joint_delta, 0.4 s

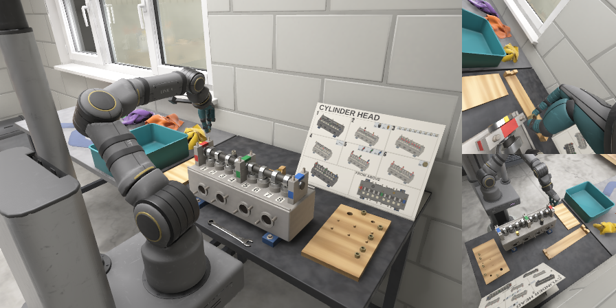R joints -99 50 -91 98 63 51 -22, 466 292 1025, 0 -1 -100, 94 34 0, 4, tips 13 26 104, 13 47 106, 5 38 53. Torso joints 523. Base. Camera -247 -466 1433, 66 61 -44, 66 -75 -5

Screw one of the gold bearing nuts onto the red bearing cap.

R507508524503514477499496t501512497i502489496m500499501 B500500500
